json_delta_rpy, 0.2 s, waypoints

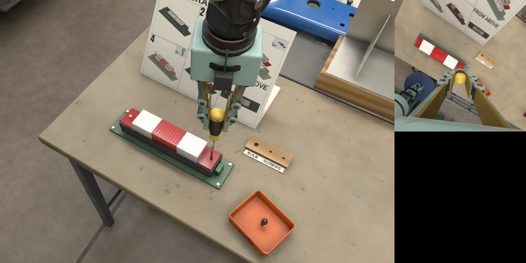R 721 -328 237, 0 1 -100, 41 -91 -1, 31. Camera 286 -509 890, 49 26 -83, 51 -86 3

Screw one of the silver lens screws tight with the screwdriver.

{"arm": {"position": {"x": 0.5, "y": -0.9, "z": 4.5}, "rotation": {"roll": -0.4, "pitch": -0.2, "yaw": -5.4}, "grip": 0.13}}
